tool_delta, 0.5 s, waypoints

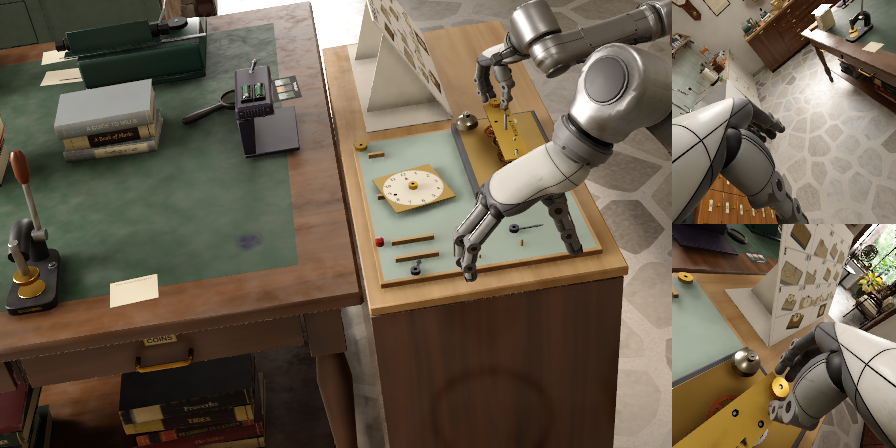R 194 1074 1786, 0 100 0, -49 0 87, 34, tips 15 26 134, 26 76 135, 7 76 135, -11 44 69. L 118 738 891, 0 100 0, 100 0 10, 104, tips 9 10 133, 25 -112 135, 6 -113 135, -11 -113 131. Base. Camera 1172, -8 60 79, 99 13 0

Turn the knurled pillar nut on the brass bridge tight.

R500500498500501446500t500500500i499499500m500500500r500500502 L500500500500500500500 B500500500
